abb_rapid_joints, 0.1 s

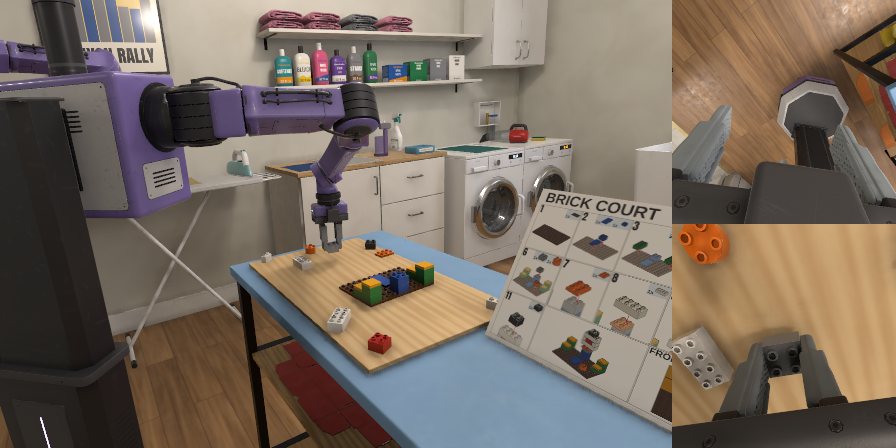R joints 91 66 60 99 66 72 -15, 475 -359 61, 1 0 -100, 49 -87 0, 31. L joints 153 49 36 102 -23 -102 65, 479 293 386, 0 0 -100, 0 -100 0, 94. Torso joints 816. Camera -641 -679 444, 93 25 -27, 24 -97 -6
T_ROB_R: MoveAbsJ [91.2,65.6,60.4,98.6,65.5,72.3,-15.0], vmax, fine, tool0;
T_ROB_R: g_MoveTo 30.5;
T_ROB_L: MoveAbsJ [152.6,49.2,36.4,102.3,-23.2,-101.9,64.6], vmax, fine, tool0;
T_ROB_L: g_MoveTo 94.0;
Set_torso [816.3];

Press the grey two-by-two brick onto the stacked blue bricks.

T_ROB_R: MoveAbsJ [95.8,80.0,57.0,106.3,61.7,75.0,-27.2], vmax, fine, tool0;
T_ROB_R: g_MoveTo 0.0;
T_ROB_L: MoveAbsJ [152.6,49.2,36.4,102.3,-23.3,-101.9,64.5], vmax, fine, tool0;
